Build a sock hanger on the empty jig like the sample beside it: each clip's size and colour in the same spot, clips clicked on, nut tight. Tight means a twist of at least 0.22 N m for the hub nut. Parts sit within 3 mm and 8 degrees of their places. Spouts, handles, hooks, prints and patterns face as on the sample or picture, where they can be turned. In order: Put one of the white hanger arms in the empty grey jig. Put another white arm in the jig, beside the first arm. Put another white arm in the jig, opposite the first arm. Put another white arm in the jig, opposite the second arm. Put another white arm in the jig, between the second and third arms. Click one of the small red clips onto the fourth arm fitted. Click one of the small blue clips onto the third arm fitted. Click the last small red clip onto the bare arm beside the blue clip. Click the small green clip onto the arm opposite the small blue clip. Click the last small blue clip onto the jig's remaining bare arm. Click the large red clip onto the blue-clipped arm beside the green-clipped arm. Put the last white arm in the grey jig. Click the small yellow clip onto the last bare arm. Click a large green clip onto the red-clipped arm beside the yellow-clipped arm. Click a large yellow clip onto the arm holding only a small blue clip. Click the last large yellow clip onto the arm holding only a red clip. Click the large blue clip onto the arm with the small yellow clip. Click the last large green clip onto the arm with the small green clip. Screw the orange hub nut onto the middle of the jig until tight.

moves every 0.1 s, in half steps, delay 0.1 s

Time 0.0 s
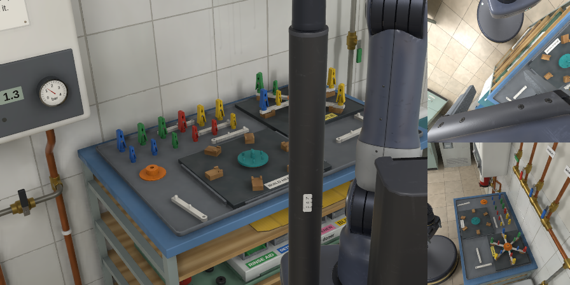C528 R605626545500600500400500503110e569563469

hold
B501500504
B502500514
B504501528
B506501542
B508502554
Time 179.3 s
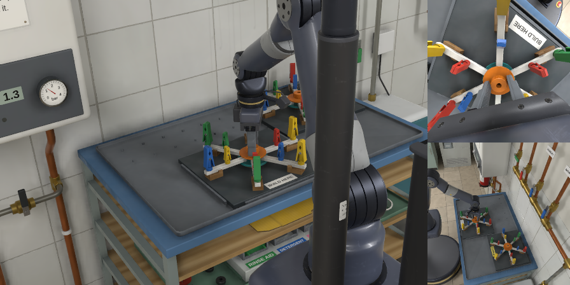C528 R517683577500600498504498400038e541573515

R500500500501392502500
R500500500501394502500
R502500499501418502500
R501498497500448500462
R502498499500472500500
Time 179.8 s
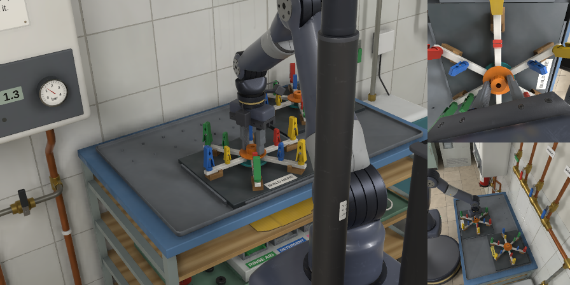C528 R517683577500600499580499440037e541573515

R502500499500486500500
hold
hold
R503500498500546500500
R503500498499590498500
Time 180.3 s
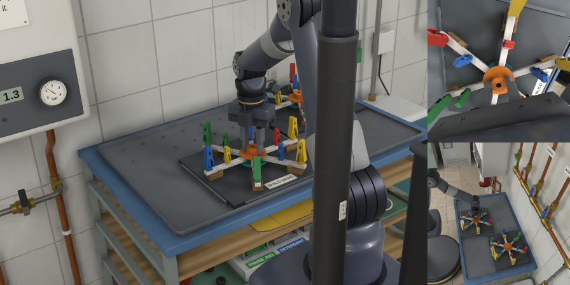C528 R517683577500600499583499444031e541573515

R503500498499606498500
R503500498499606498500
R503500498499606498500
R502500499499606498500
R502500499498606497500
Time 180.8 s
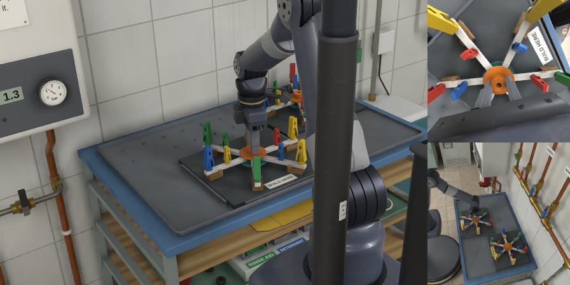C528 R517683577499600499501499400031e541572515

R502500499498606497500
R502500499499604498500
R502500499499604498500
R502500499499606498500
R502500499499606498500
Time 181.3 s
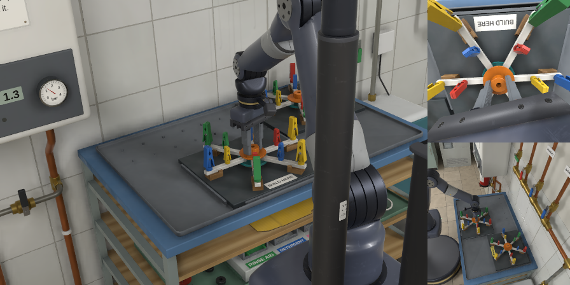C528 R517683577500600499417499445031e541573515

R502500499499606498500
R503500498499606498500
R503500498499606498500
R503500498498606497500
R503500498498606497500
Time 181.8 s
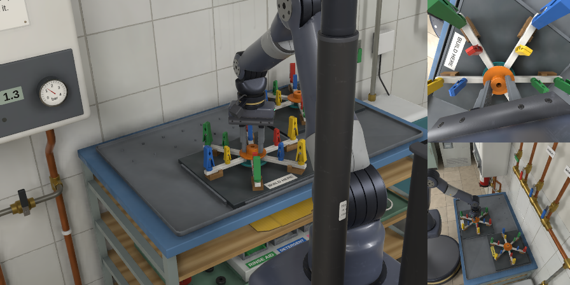C528 R517683577499600499408499540031e541573515

R503500498498606497500
R503500498498606497500
R503500498498604497500
R503500498498606497500
R503500498498604497500
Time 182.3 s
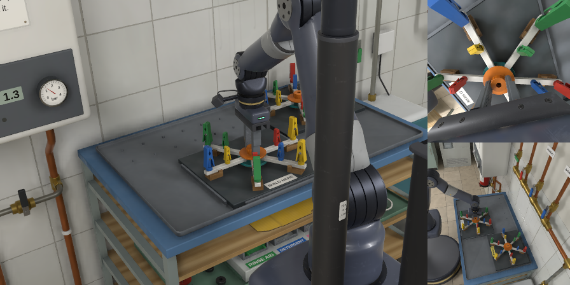C528 R516683577499600499484500599031e541573515

R503500498498604497500
R503500498496604497500
R503500498497606499500
R503500498499600498500
R503500498499560498500
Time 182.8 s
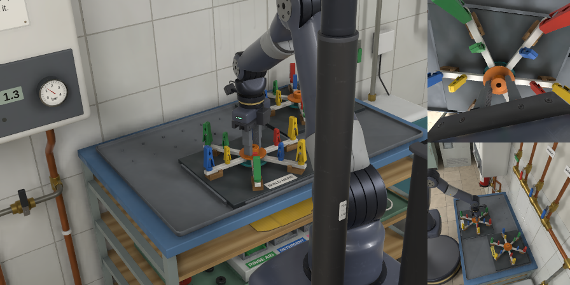C528 R517683577500600499573501568031e541573515

R503500498497520499500
hold
hold
R502498499500500500500
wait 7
R502498499500500500510
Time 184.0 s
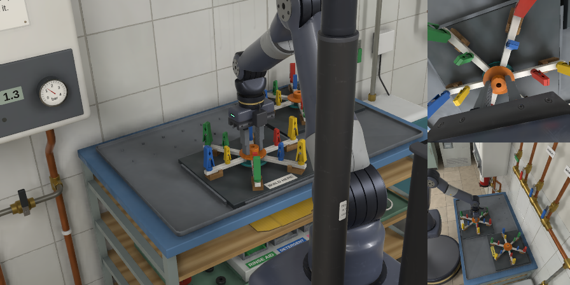C528 R517684577500600499584501554031e541573515

R502500499500496500507
R503500498500486500500
R503500498500450500500
R502498499501412502500
R499498498499394503500
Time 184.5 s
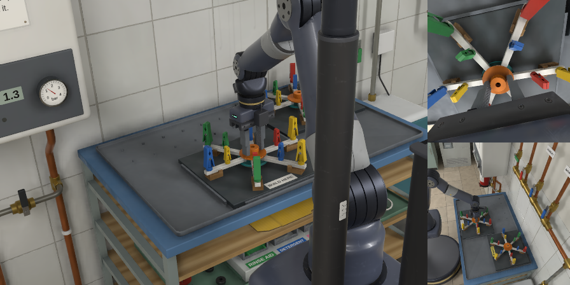C528 R517684577500600499568501574038e541573515

R501500497498392501500
R502500499500392500500
R502498499501390502500
R500498500499390503500
R500500500499392503500
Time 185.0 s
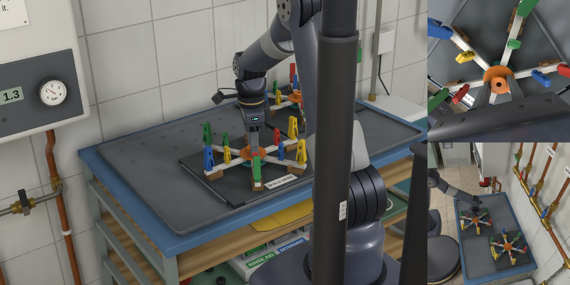C528 R517683577500600499472501596038e541573515

R502500499501390502500
R502500499501392502500
R502498499499392503500
R502500499498390501500
R502500499501392502500
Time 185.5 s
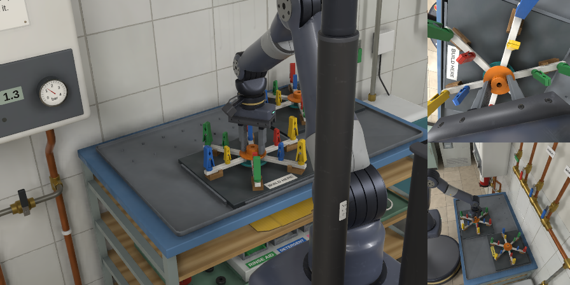C528 R517683577500600498403500526038e541573515

R500500500501390502500
R502498499501392502500
R502498499501392502500
R502498499501392502500
R502500499500392500500
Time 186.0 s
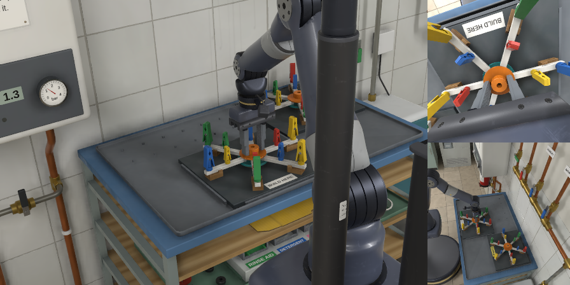C528 R517683577500600499428499430038e541573515

R502500499500390500500
R499500498499390503500
R499498498499392503500
R502498499501390502500
R502498499501390502500
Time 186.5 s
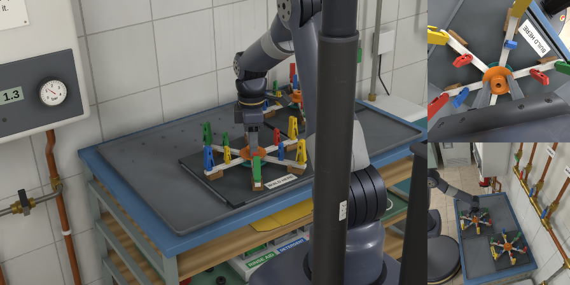C528 R517684577500600498523498403038e541573515

R502500499501396502500
R502500499500420500500
R502500499500448500462
R500498500501472502500
R500498500501486502500
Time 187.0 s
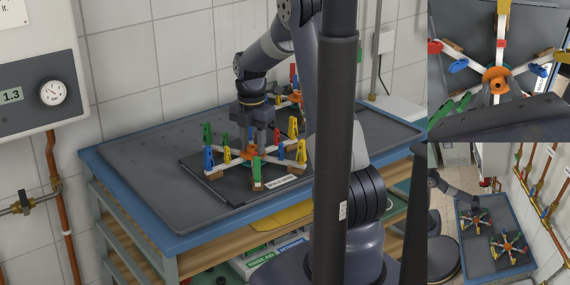C528 R517684577500600499582499443032e541573515

R503498498
hold
hold
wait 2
R503498498499544498500
R503498498499588498500
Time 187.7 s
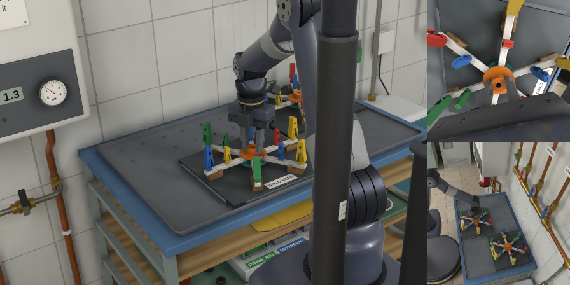C528 R517684577500600499577500436029e541573515

R503498498499604498500
R503498498499604498500
R503498498498604497500
R503498498498604497500
R503498498498604497500
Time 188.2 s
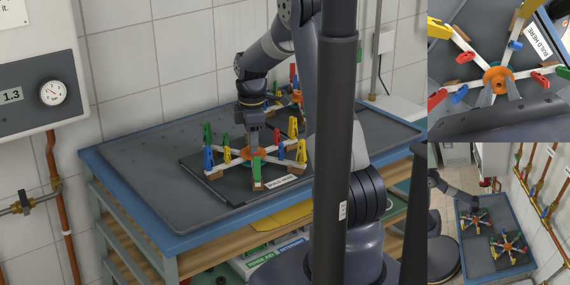C528 R517684577499600500491500400029e541573515

R503498498498604497500
R503498498496604497500
R503498498496604497500
R503498498497604499500
R503498498497604499500
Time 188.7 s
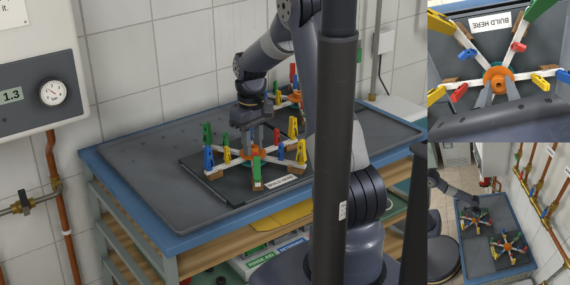C528 R517684577500600500412500453029e541573515

R503498498497604499500
R503498498497604499500
R503498498497604499500
R503498498499604498500
R503498498499592498500
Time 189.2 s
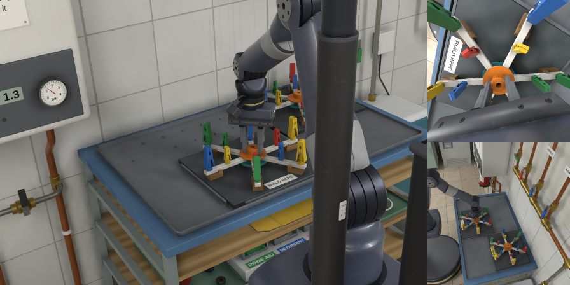C528 R517684577500600499411500546029e541573515

R503498498499582498500
R503498498499570498500
R503498498499560498500
R503498498499550498500
R503498498498544497500
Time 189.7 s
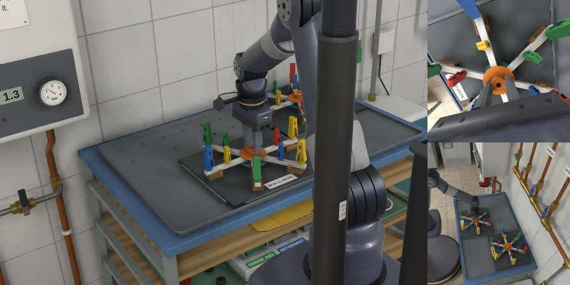C528 R517684577499600500456500590029e541573515

R503498498496536497500
R503498498497534499500
R503498498499534498500
R503498498499530498500
R502498499500498500500
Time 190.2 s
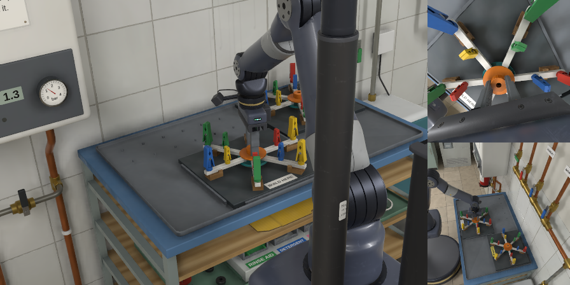C528 R517684577499600500486500599029e541573515

hold
hold
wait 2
R502498499500502500500
R502498499500506500500
R502498499500506500500
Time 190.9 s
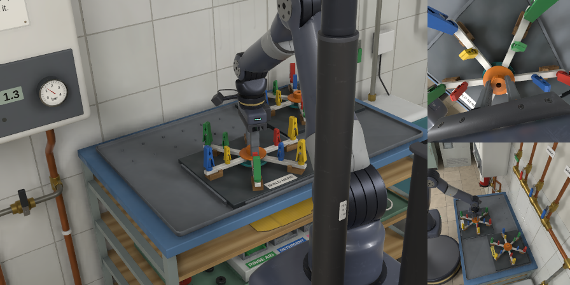C528 R517684577499600500482500598029e541573515

hold
hold
R502498499500506500500
R502498499500510500500
hold
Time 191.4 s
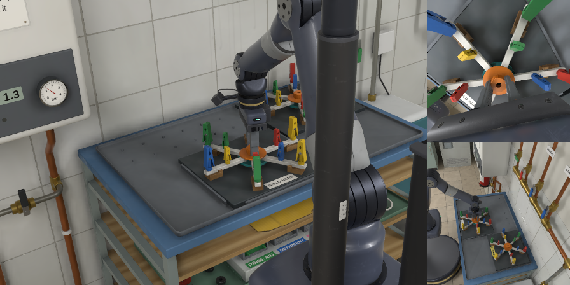C528 R517684577499600500487500599029e541573515

R502498499500504500500
hold
hold
R502498499500504500500
R502498499500506500500
hold
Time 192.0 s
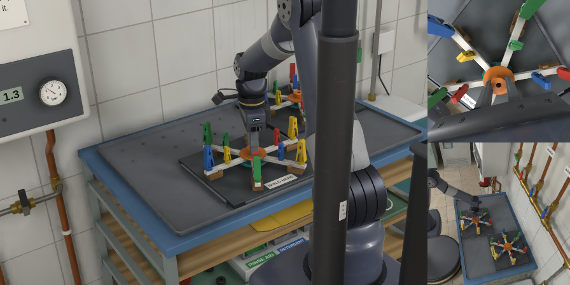C528 R517684577499600500489500599029e541573515

hold
R502498499500504500500
R502498499500506500500
hold
hold
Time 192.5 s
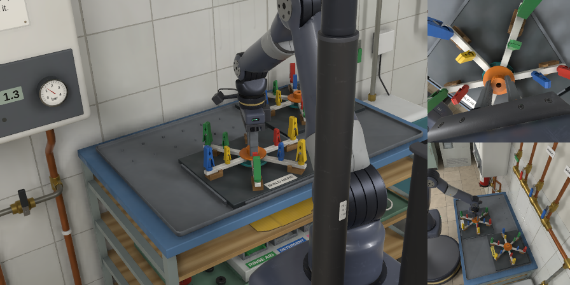C528 R517684577499600500491500600029e541573515

R502498499500504500500
hold
R502498499500504500500
hold
hold
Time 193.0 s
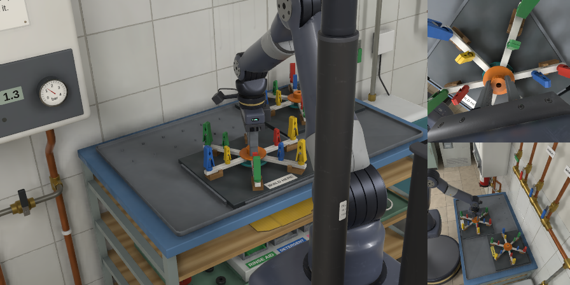C528 R517684577499600500492500600029e541573515

R502498499500502500512
hold
hold
hold
R502490499
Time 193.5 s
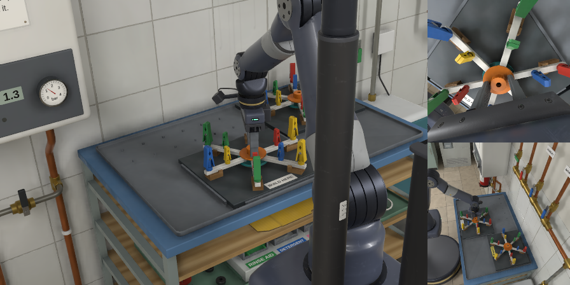C528 R517684577499600500493500600041e541573515

R502474499
R502452499
R500430500
R504414491500500500527
R511404475
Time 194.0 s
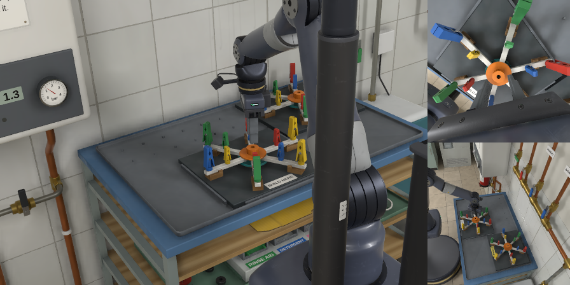C528 R517669576499600500493500600043e544569507

R516406464500500500527
R520424457
R519444460
R514458467
R509474479
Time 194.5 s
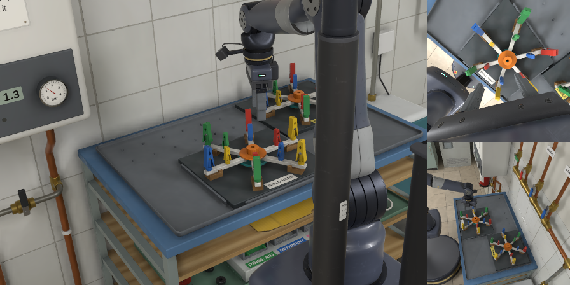C528 R521650566499600500493500600070e550564491

hold
R502498499
hold
hold
hold
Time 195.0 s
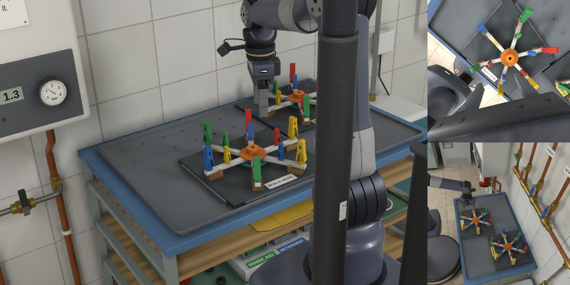C528 R522649565499600500493500600070e551564490

hold
hold
hold
hold
hold
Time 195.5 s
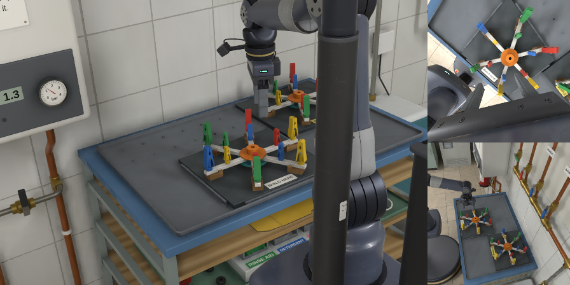C528 R522649565499600500493500600070e551564490

done
